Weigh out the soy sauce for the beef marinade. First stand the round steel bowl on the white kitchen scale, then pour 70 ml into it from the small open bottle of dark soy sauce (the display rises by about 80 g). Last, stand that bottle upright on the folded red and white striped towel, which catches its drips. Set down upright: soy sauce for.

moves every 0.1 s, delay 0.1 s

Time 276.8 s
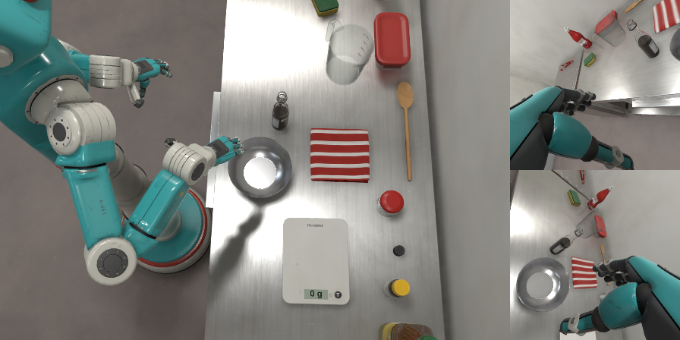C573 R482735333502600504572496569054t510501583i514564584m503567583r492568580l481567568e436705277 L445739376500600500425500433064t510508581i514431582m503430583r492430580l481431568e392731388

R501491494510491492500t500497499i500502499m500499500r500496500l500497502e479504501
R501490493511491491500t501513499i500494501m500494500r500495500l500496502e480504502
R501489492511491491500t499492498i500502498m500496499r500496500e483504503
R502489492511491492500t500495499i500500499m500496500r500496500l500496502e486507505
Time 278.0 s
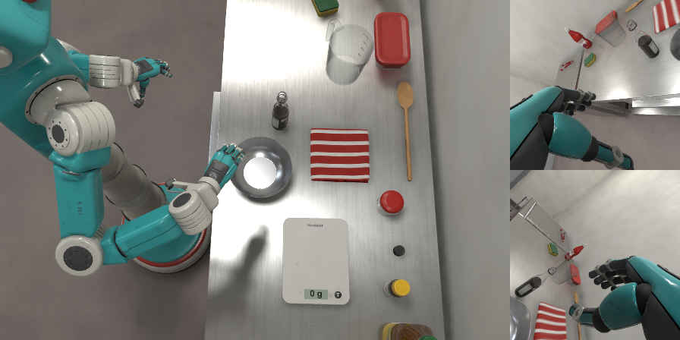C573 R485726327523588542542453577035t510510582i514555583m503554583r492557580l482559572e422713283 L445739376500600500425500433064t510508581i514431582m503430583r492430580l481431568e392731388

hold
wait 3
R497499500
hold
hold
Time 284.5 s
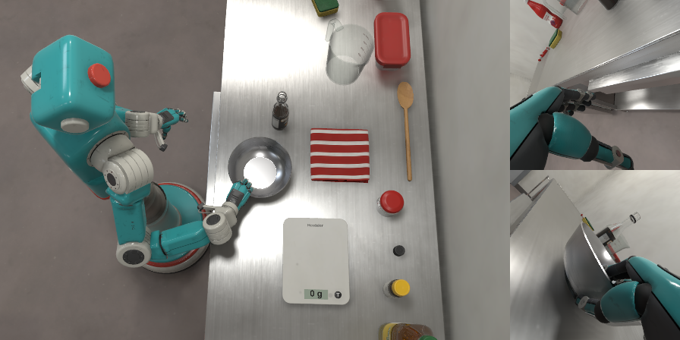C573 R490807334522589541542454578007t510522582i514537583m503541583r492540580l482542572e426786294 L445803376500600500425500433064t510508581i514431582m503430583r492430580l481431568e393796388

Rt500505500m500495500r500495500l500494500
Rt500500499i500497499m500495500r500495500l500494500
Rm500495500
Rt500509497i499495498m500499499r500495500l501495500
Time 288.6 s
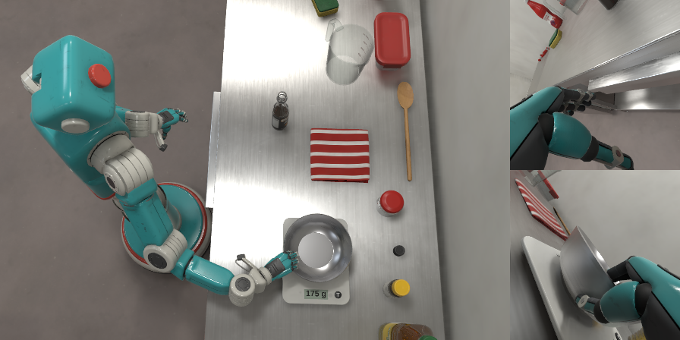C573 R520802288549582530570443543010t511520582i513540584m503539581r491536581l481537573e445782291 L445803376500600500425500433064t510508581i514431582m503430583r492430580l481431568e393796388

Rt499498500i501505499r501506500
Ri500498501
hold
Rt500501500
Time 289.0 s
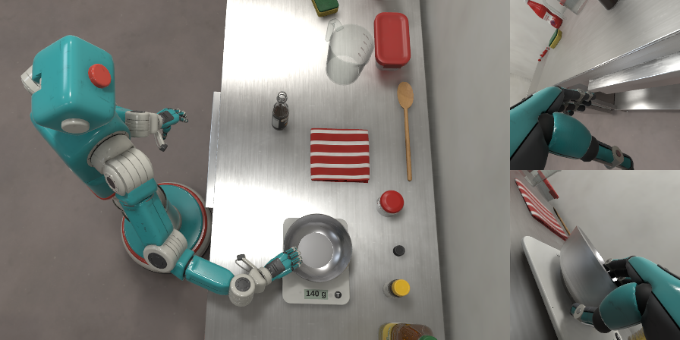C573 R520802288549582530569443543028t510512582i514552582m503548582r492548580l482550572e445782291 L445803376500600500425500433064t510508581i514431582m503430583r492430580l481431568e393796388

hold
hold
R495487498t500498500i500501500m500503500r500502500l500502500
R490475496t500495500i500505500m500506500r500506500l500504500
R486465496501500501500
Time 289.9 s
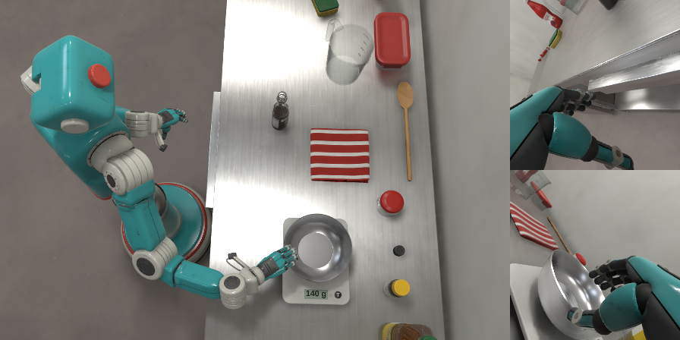C573 R515788289545582535572443540038t510507582i514555583m502555582r492555581l482557572e440779286 L445803376500600500425500433064t510508581i514431582m503430583r492430580l481431568e393796388

R500503537517499511500t500497500i500503500m500503500r500503500e501504504
R499503537517499511500l500501500
R499504536517500511500t500497500i500503500m500503500r500503500l500503499
R500504536517500511500
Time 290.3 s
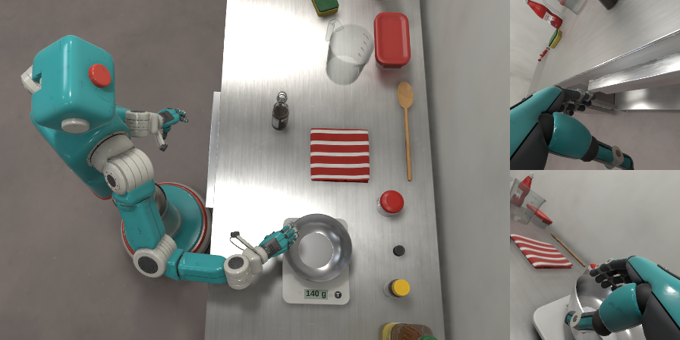C573 R515789304532577555581447527044t510504582i514558583m502558582r492558581l482559572e439781288 L445803376500600500425500433064t510508581i514431582m503430583r492430580l481431568e393796388

R500504536517500511500t500497500i500503500m500503500r500503500l500503499
R500504536517499511500
R499504536517499511500t500497500i500503500m500503500r500503500l499503499
R499504536516500510500
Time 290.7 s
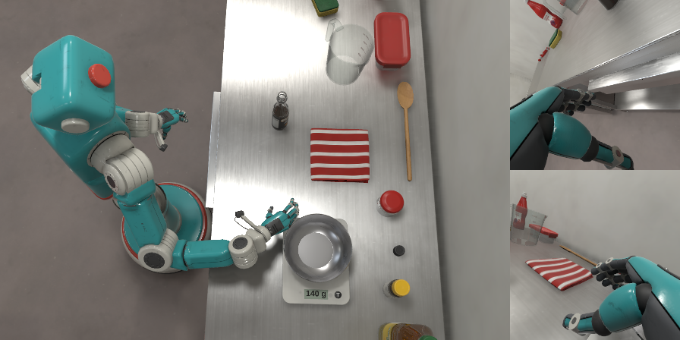C573 R516791320521565573588456515050t510501582i514561583m502561582r492561581l482562571e441784292 L445803376500600500425500433064t510508581i514431582m503430583r492430580l481431568e393796388

R499504536516500511500t500497500i500503500m500503500r500503500l500502499
R500504536517500511500
R500505537517500511500t500497500i500503500m500503500r500503500l500502499
R499505537517500511500
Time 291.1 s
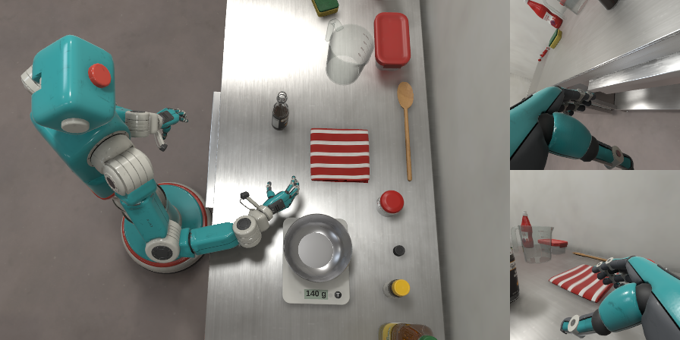C573 R516792335511549587594467506057t510498582i514564583m502564582r492564581l482564570e443788298 L445803376500600500425500433064t510508581i514431582m503430583r492430580l481431568e393796388

R499505537517499511500t500497500i500503500m500503500r500503500l500503498
R499504536517499511500
R499504536516500511500t500498499i500502499m500503500r500503500l500503498
R499505536516500511500
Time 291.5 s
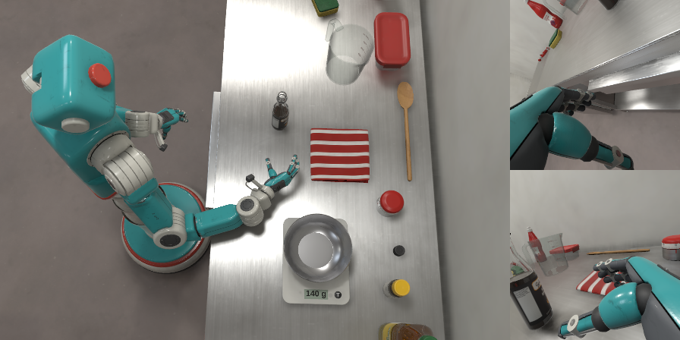C573 R517794351505527596598482500063t510494582i514568583m502567582r492567581l482565569e445792306 L445803376500600500425500433064t510508581i514431582m503430583r492430580l481431568e393796388

R499505535516500510500t500498499i500502499m500502500r500502500l499504498
R499504530514500508500
R499502523510500507500i500503499
R498501512505500504500
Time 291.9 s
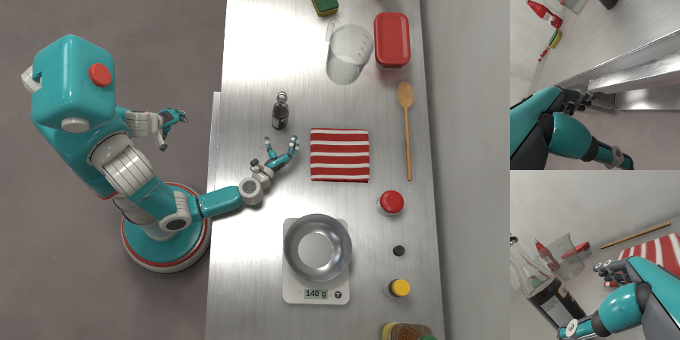C573 R517796365503505600600496498063t510493581i514567583m502569583r492570581l482568568e447795317 L445803377500600500425500433064t510508581i514431582m503430583r492430580l481431568e393796388

R498500504
hold
hold
hold
hold
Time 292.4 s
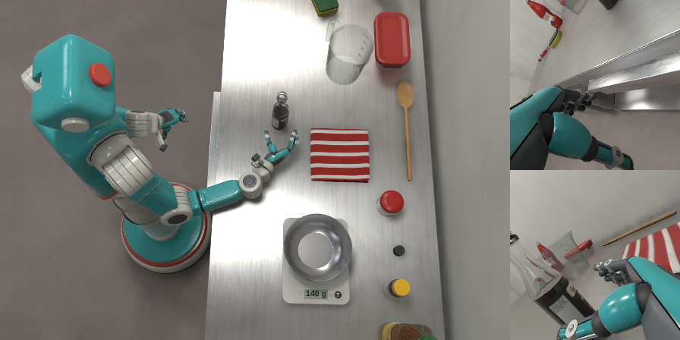C573 R517796369502501600600500498063t510492581i514568583m502569583r492570581l482569567e447795320 L445803376500600500425500433064t510508581i514431582m503430583r492430580l481431568e393796388

R499499511
R499500522t500501501i500501500m500499500r500499500l500499501
R499500531e508498516
R499500533i500499500r500498500e510497514
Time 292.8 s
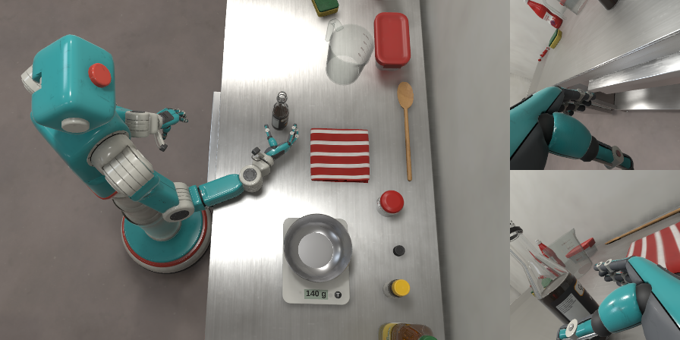C573 R518796374502501600600500498063t510492581i514569582m502569582r492569581l481569568e448795322 L445803376500600500425500433064t510508581i514431582m503430583r492430580l481431568e393796388

R499500530m500499500e510497513
R498499523i500499500e508497511
R498499513e505498506 L499499500
hold
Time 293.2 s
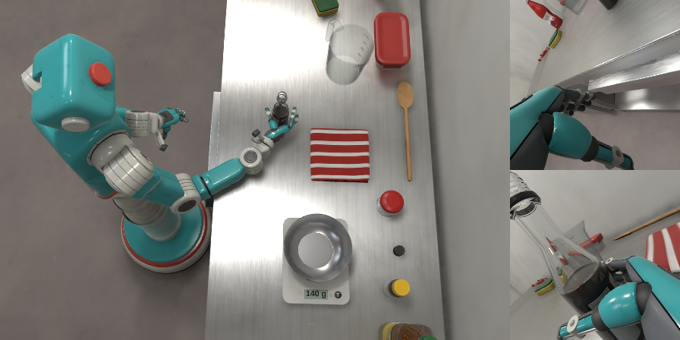C573 R518796386502501600600500498063t510493582i514567582m502568582r492568581l482568568e451794327 L445803376500600500425500433064t510508581i514431582m503430583r492430580l481431568e393796388

hold
Rt500506500i500496500m500495500r500496500l500496502
Ri500494500
Ri500494500m500495500
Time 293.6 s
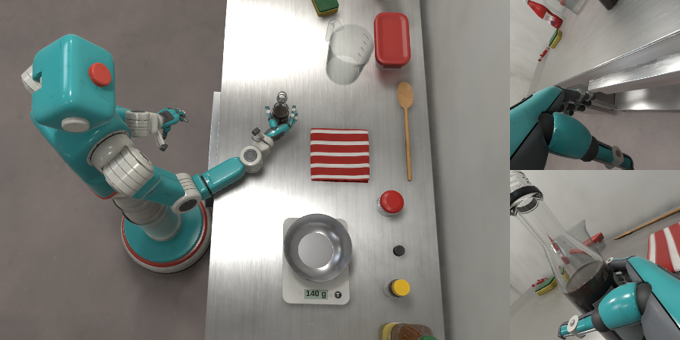C573 R518797386502501600600500498059t510496582i514565583m502566582r492566581l482566569e452794327 L445803376500600500425500433064t510508581i514431582m503430583r492430580l481431568e393796388

Rt500505500i500494500m500495500r500496500l500498501
Rt500506500i500494500m500495500l500498501
Rt500506500i500494500m500495500r500496500
Rt500506500i500494500m500495500r500496500l500497501
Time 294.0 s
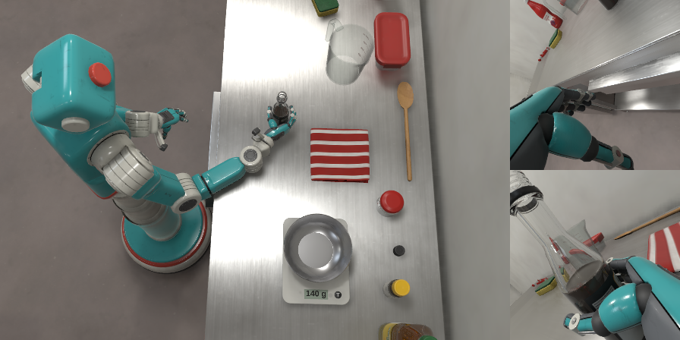C573 R518797386502501600600500498046t510503582i514557583m502560582r492561581l482563570e452794327 L445803377500600500425500433064t510508581i514431582m503430583r492430580l481431568e393796388

Rt500505500i500494500m500495500r500496500l500496501
Rt500505500i500495500m500495500r500496500l500496501
Rt500499500i500495500m500495500r500496500l500493501
Rt500499500i500500501m500495500r500495500l500493500
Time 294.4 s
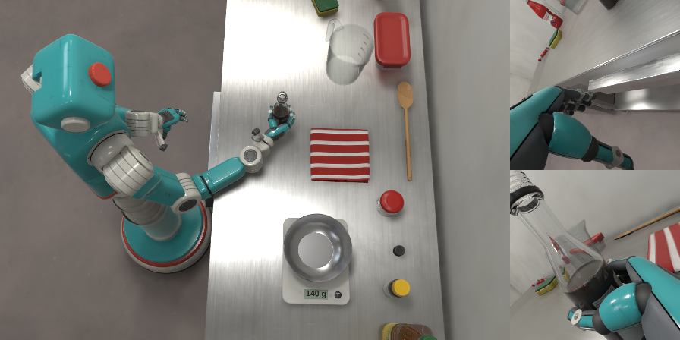C573 R518797386502501600600500498035t510508582i514552583m502554583r492557581l482559572e452794327 L445803377500600500425500433064t510508581i514431582m503430583r492430580l481431568e393796388

Ri500501500m500495500l500496500
Rm500495500r500495500l500502500
Rm500495500r500495500
Rm500497500r500494500
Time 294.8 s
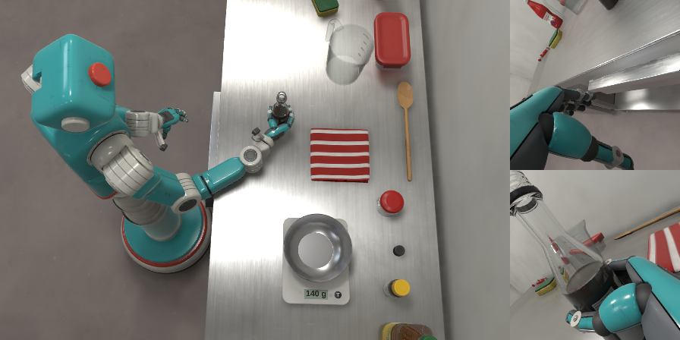C573 R518797386502501600600500498035t510505582i514552583m502549583r492551581l482556572e452794327 L445803377500600500425500433064t510508581i514431582m503430583r492430580l481431568e393796388

Rt501510500i500495500m500499500r500494500l500499500
Rt501519498i500490499m500497499r500497499
Rt502526495i500488498m500495498r500496499
Rt501523495m501493497r500495498l500499500
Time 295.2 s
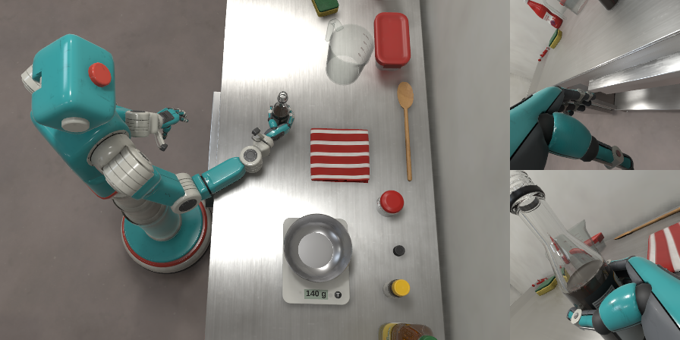C573 R518797386502501600600500498031t510508582i514549583m502548583r492549581l482556572e452794327 L445803377500600500425500433064t510508581i514431582m503430583r492430580l481431568e393796388

Rt501522495i500488497m501491497l500498500
Rt500521495
Rl500498500
Rl500498500
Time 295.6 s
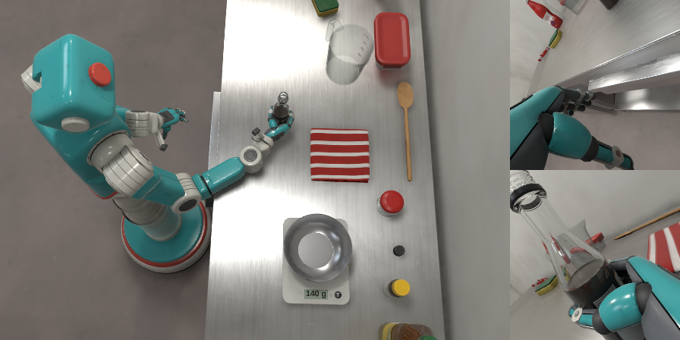C573 R518797386502501600600500498028t511510582i514548582m503547583r491549580l482555572e452794327 L445803377500600500425500433064t510508581i514431582m503430583r492430580l481431568e393796388

hold
R499492498
R499482493
R498473485498503500500
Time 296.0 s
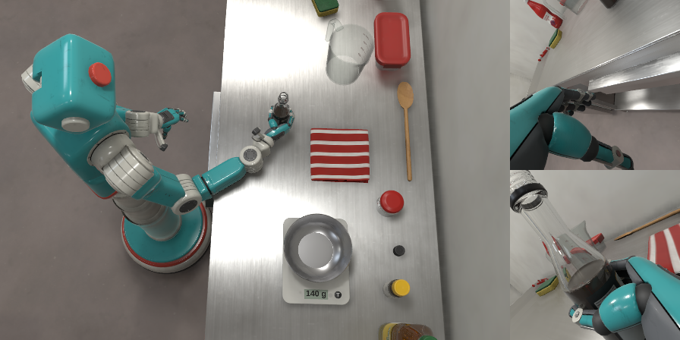C573 R518795386502501600600500498028t510510581i514548582m503547583r491549580l482554572e452794327 L445803377500600500425500433064t510508581i514431582m503430583r492430580l481431568e393796388

R496469475496507499500e494501480
R496471466494512499500e481507495
R497481461492516500500e476508502
R497488458490518500500e479505497
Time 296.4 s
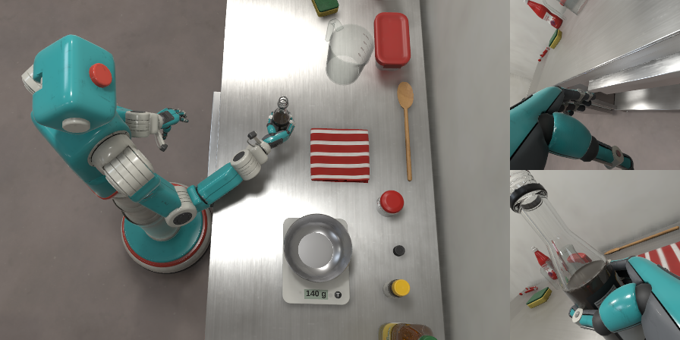C573 R517784374514507599599499486028t510510581i514548582m503547583r491549580l482554572e449794319 L445803376500600500425500433064t510508581i514431582m503430583r492430580l481431568e393796388

R497492457490518500500e483503491
R497493457490518500500t500522495r501495499l501498500e486501488
R497493458490518500500e488499487
R497492458490518500500e490498485
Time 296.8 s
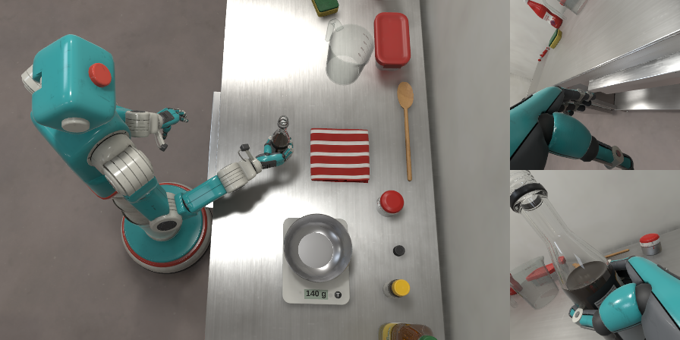C573 R517781356539521590592495461028t510510581i514548582m503547583r492549580l482554572e441796316 L445803376500600500425500433064t510508581i514431582m503430583r492430580l481431568e393796388

R497492459490518499500e491498488
R497492459490517499500e492498491
R498494459490517500500e493497489
R498495459490518500500e494497491
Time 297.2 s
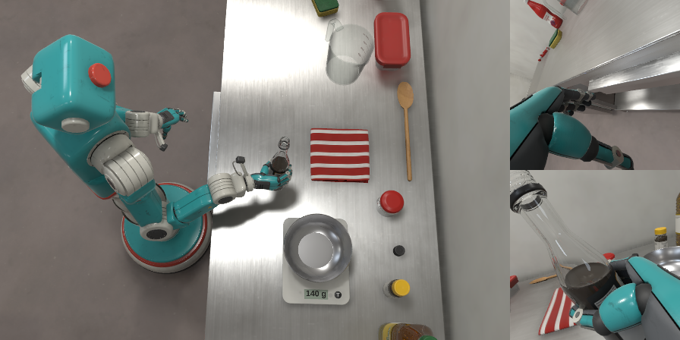C573 R516778339560532574580487441028t510510581i514548582m503547583r492549580l482554572e436795310 L445803377500600500425500433064t510508581i514431582m503430583r492430580l481431568e393796388

R498497459490518500500e494499495
R497498459490518500500e494499496
R497500459490518500500e494497492
R498502459490518500500e495497493
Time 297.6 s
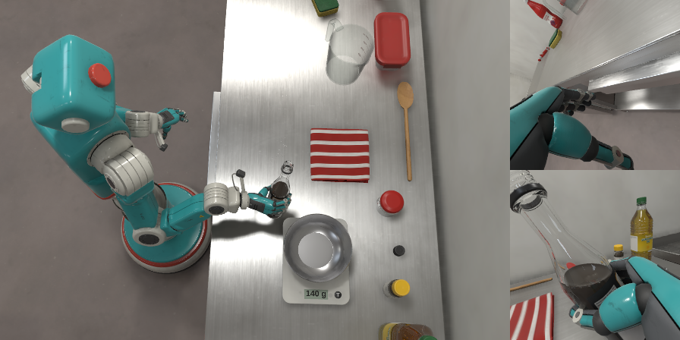C573 R516777321576541551562478425028t510510581i514548582m503547583r492549580l482554572e433794307 L445803377500600500425500433064t510508581i514431582m503430583r492430580l481431568e393796388

R498504459490517500500e496497493
R498504460490517500500e497498494
R498505460489518500500e498499498
R498507460490518500500e500501504
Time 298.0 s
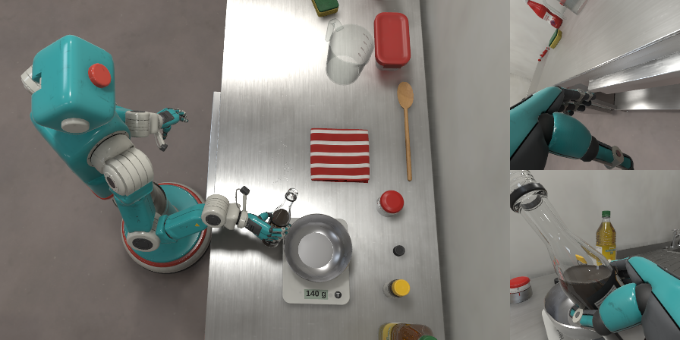C573 R516779303585546524542466416028t510510581i514548582m503547583r492549580l482554572e430793304 L445803376500600500425500433064t510508581i514431582m503430583r492430580l481431568e393796388

R498508460490518500500e502503507
R499508460490518499500
R499508459490518500500
R498509461490517501500
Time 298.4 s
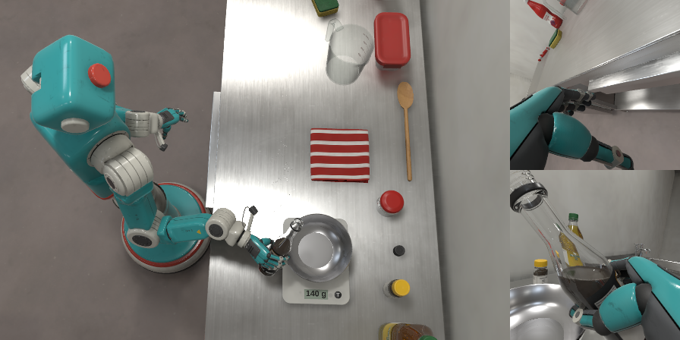C573 R516782285588547494519453414028t510510581i514548582m503547583r492549580l482554572e431794306 L445803377500600500425500433064t510508581i514431582m503430583r492430580l481431568e393796388

R498510464488515502500
R499511470487513505500
R499511479486509508500
R499511489485505511500e505499497
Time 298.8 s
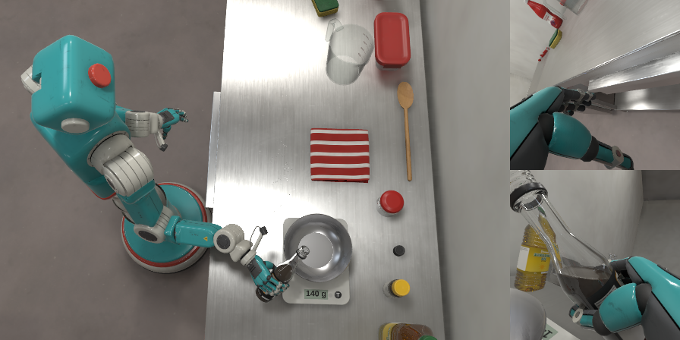C573 R515787271582548469506439421028t510510581i514548582m503547583r492549580l482554572e435795309 L445803376500600500425500433064t510508581i514431582m503430583r492430580l481431568e393796388

R499511496486502513500e502498494
R499510500488501514500e501498494
R499507501490500512500e501498496
R499505501492500508500e501499497
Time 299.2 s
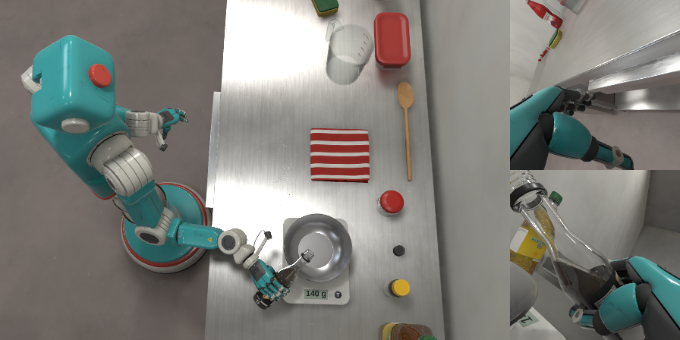C573 R515792269571555457516427433028t510510581i514548582m503547583r492549580l482554572e436794308 L445803376500600500425500433064t510508581i514431582m503430583r492430580l481431568e393796388

hold
R498500500499500501500
hold
hold
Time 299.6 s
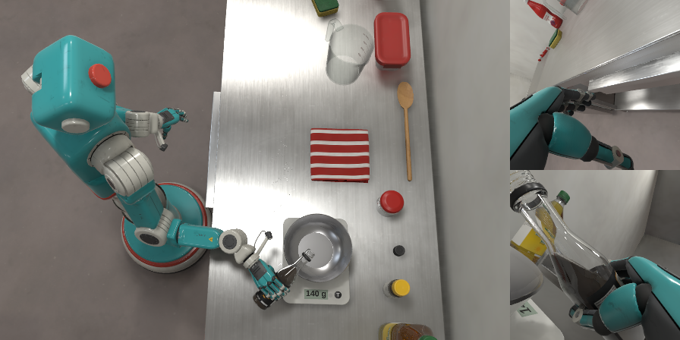C573 R515793269568556454520425437028t510510581i514548582m503547583r492549580l482554572e435794307 L445803377500600500425500433064t510508581i514431582m503430583r492430580l481431568e393796388

R497499499496498503500
R496499498492496507500
R496498497490497509500
R496497498491498509500
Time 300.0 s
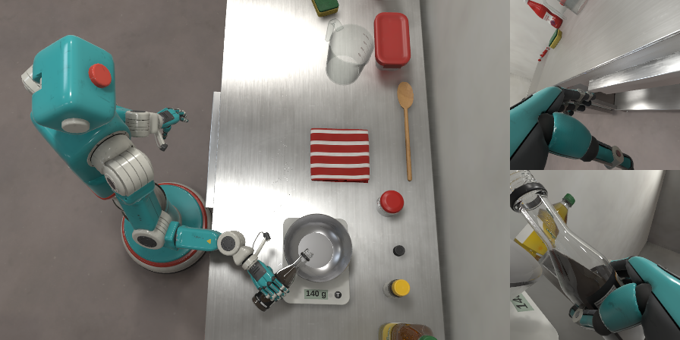C573 R515794268566557452527422444028t510510581i514548582m503547583r492549580l482554572e434793305 L445803377500600500425500433064t510508581i514431582m503430583r492430580l481431568e393796388

R497496499493499508500
R497496499495500507500
R497496499496501505500
R498496500497500503500
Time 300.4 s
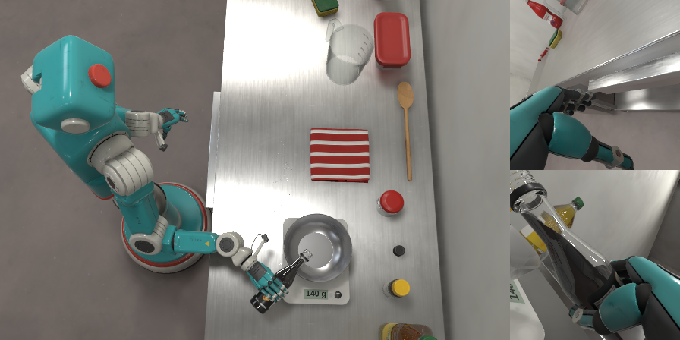C573 R514793267560560447536421451028t510510581i514548582m503547583r492549580l482554572e433792302 L445803376500600500425500433064t510508581i514431582m503430583r492430580l481431568e393796388

R498497500497500502500i499490498m500491496r501495499
R498498500498500502500
R498498500498500502500
R498497500498500502500
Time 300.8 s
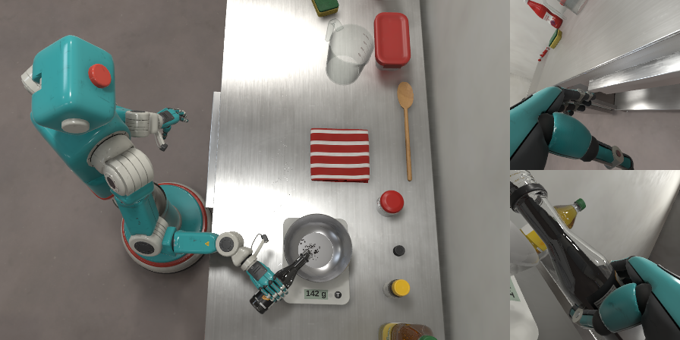C573 R514792267558560445539420454028t510510581i514548582m503547582r492549580l482554572e433791301 L445803377500600500425500433064t510508581i514431582m503430583r492430580l481431568e393796388

hold
R498498500499500501500
R499498500499500502500
R499498500499500502500
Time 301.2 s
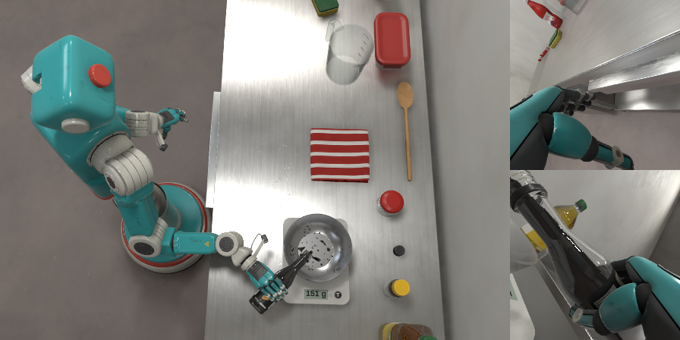C573 R513792267557560443540420456028t510510581i513548582m503547582r493548580l482554572e433791300 L445803377500600500425500433064t510508581i514431582m503430583r492430580l481431568e393796388

R498497501499500501500
R498497501499500501500
R498498500499500501500
R499498500499500501500
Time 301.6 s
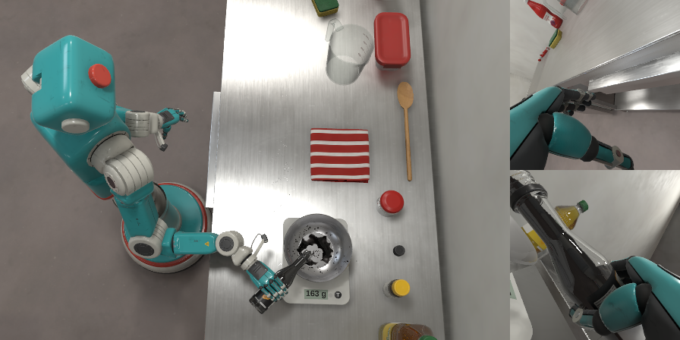C573 R513791267555560442542420457028t510510581i513548582m503547582r493548580l482554572e433791300 L445803377500600500425500433064t510508581i514431582m503430583r492430580l481431568e393796388

R499498500499500501500
R498498500499500501500
hold
R498498500499500500500
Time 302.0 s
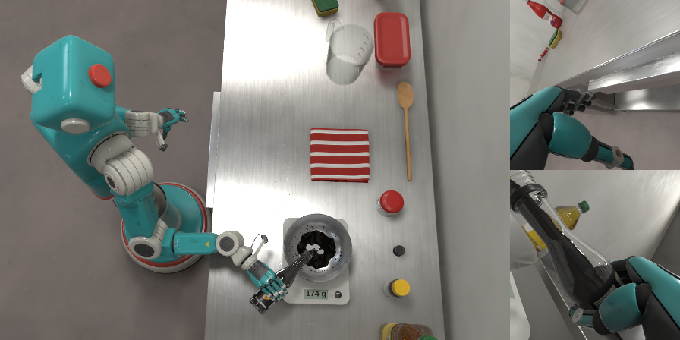C573 R513791267554560441543420458028t510510581i513548582m503547582r493548580l482554572e433790299 L445803376500600500425500433064t510508581i514431582m503430583r492430580l481431568e393796388

hold
hold
hold
hold
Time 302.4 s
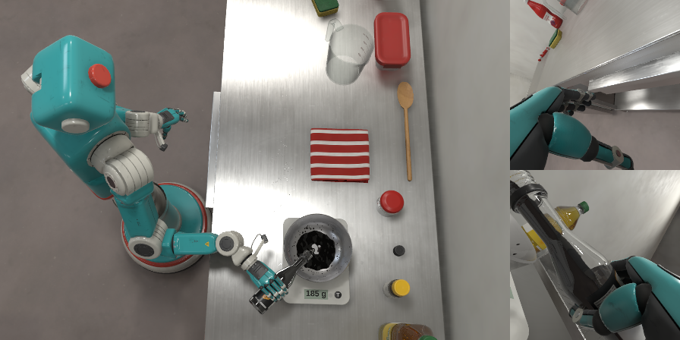C573 R513791267554560441543420459028t510510581i513548582m503547582r493548580l482554572e433790299 L445803377500600500425500433064t510508581i514431582m503430583r492430580l481431568e393796388

hold
R498497501499500502500
R498496501497500504500
hold
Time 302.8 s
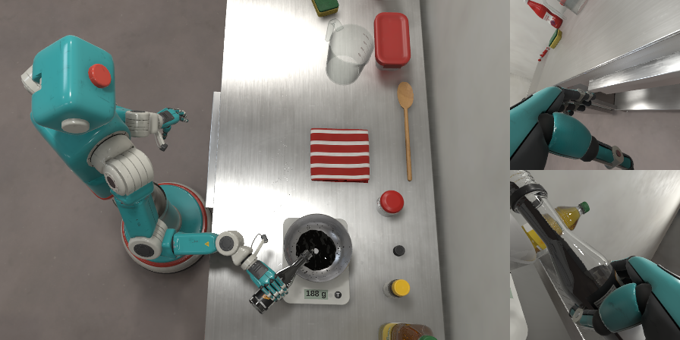C573 R513790267553560440545420460028t510510581i513548582m503547582r493548580l482554572e433790299 L445803377500600500425500433064t510508581i514431582m503430583r492430580l481431568e393796388

R499498500
R499498500
hold
hold
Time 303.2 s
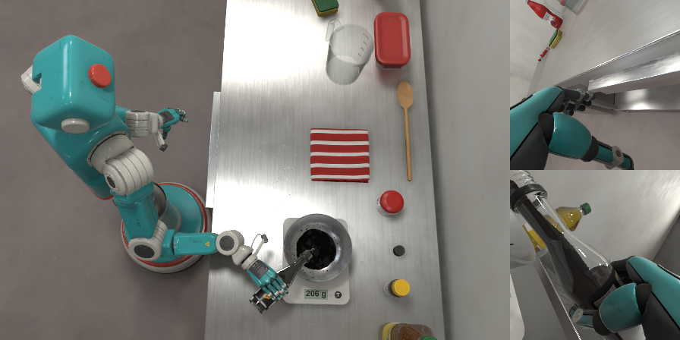C573 R513790267552560439546421461028t510510581i513548582m503547582r493548580l482554572e433790298 L445803376500600500425500433064t510508581i514431582m503430583r492430580l481431568e393796388

hold
hold
hold
hold
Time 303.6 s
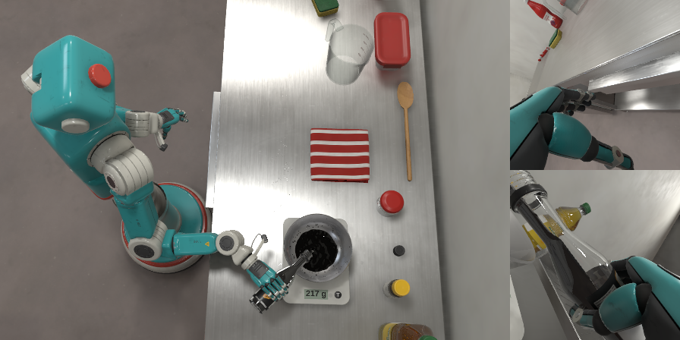C573 R513790267552560439546421461028t510510581i513548582m503547582r493548580l482554572e433790298 L445803376500600500425500433064t510508581i514431582m503430583r492430580l481431568e393796388

hold
hold
hold
hold
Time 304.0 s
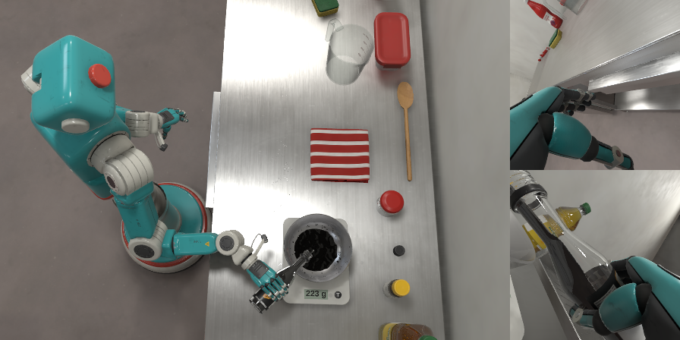C573 R513790267552560439546421461028t510510581i513548582m503547582r493548580l482554572e433790298 L445803377500600500425500433064t510508581i514431582m503430583r492430580l481431568e393796388

hold
hold
R499503500505500494500
R499507500511500488500e500505509
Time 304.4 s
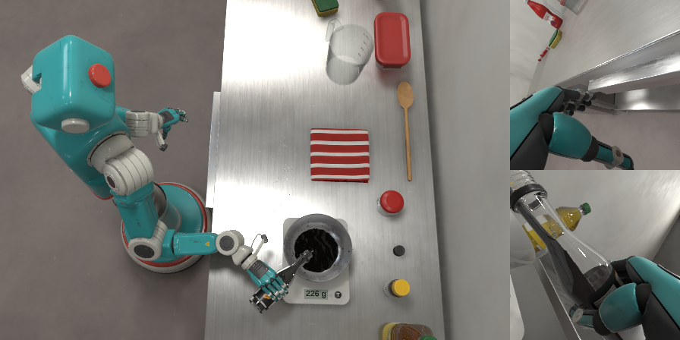C573 R513790267553560440546420460028t510510581i513548582m503547582r493548580l482554572e433790298 L445803376500600500425500433064t510508581i514431582m503430583r492430580l481431568e393796388

R499508501514500486500
R500506503513500486500
R501504503513500485500
R502501503513500486500
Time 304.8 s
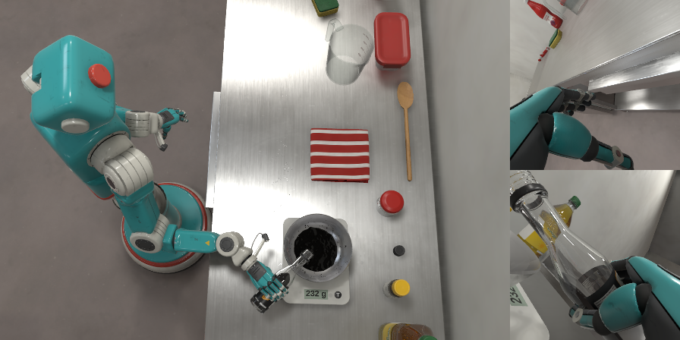C573 R514793268565558451529421446028t510510581i513548582m503547582r493548580l482554572e433792303 L445803376500600500425500433064t510508581i514431582m503430583r492430580l481431568e393796388

R501499502510500490500
R499498501506500494500
R498499500502500497500
R498499500
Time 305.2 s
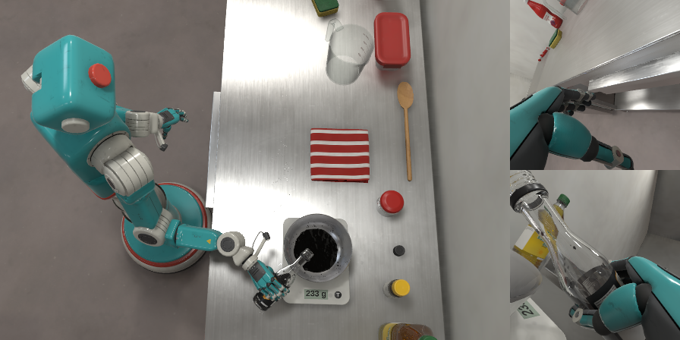C573 R515793269572555458519425436028t510510581i513548582m503547582r493548580l482554572e434794307 L445803377500600500425500433064t510508581i514431582m503430583r492430580l481431568e393796388

Ri501490499r500496499
hold
hold
hold
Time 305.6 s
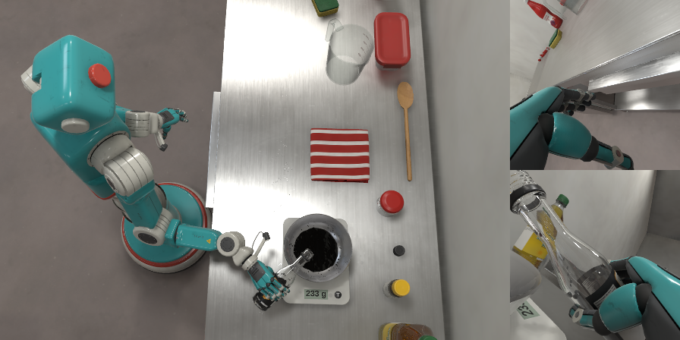C573 R515793269572554458519425437028t510510581i515548583m503547582r492549580l482554572e434794308 L445803376500600500425500433064t510508581i514431582m503430583r492430580l481431568e393796388

hold
hold
hold
hold
